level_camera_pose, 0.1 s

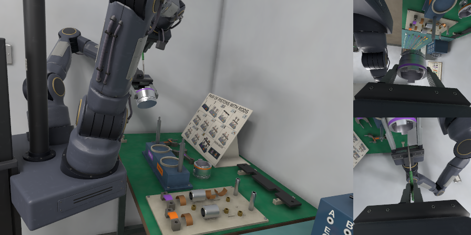R -123 10 986, -42 58 70, -88 -7 -47, 7. L -98 174 940, 46 36 -81, 87 0 49, 72. Base. Camera 484, 3 25 97, 100 -10 0
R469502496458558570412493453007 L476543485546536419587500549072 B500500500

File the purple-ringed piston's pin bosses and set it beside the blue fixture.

R471502494458557570409473467000 L474555487542547422588499547063
